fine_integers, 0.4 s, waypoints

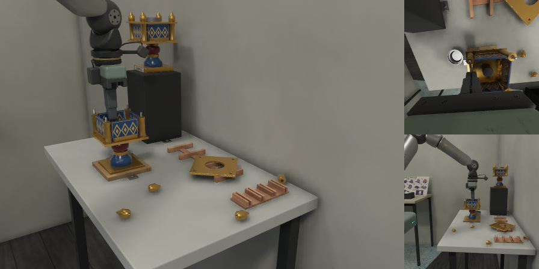R 523 214 129, 0 0 -100, -3 -100 0, 2. Base. Camera 230 -583 357, 55 77 -32, 82 -57 1
52250,21359,12942,-31367,414,-28,152,0,0,0

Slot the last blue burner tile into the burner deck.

52262,21373,12916,-31448,414,-39,4151,-22,0,0
